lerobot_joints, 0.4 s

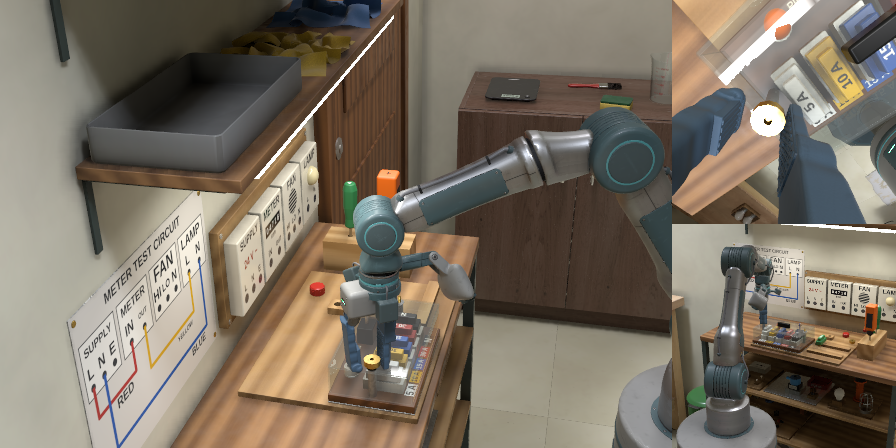R joints 1 24 87 0 68 -105, 601 -13 102, 0 0 -100, -97 -24 0, 34. Torso joints 26. Base. Camera 740 1211 984, -5 -89 -45, -100 8 -4
{"j1.pos": 1.4, "j2.pos": 24.5, "j3.pos": 87.4, "j4.pos": 0.1, "j5.pos": 67.7, "j6.pos": -105.0, "grip.pos": 38, "t1.pos": 26.2, "forward.pos": 0.0, "left.pos": 0.0, "turn_left.pos": 0.0}

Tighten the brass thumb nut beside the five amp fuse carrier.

{"j1.pos": 1.3, "j2.pos": 24.5, "j3.pos": 87.3, "j4.pos": -0.1, "j5.pos": 67.8, "j6.pos": -104.7, "grip.pos": 22, "t1.pos": 26.2, "forward.pos": 0.0, "left.pos": 0.0, "turn_left.pos": 0.0}
